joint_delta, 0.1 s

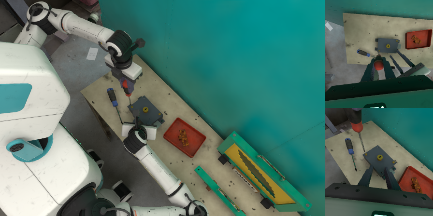R joints 51 41 -74 135 -148 77 50, 403 -36 80, 49 38 -79, 61 -79 0, 42. L joints 101 25 -85 100 -78 98 85, 420 67 229, -1 -1 -100, 14 -99 1, 28. Torso joints 341. Base. Camera 158 -332 1049, 33 26 -91, 69 -72 4

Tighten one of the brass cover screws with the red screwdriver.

R500500500500501500500500 L490492491499483491484473 B500500500
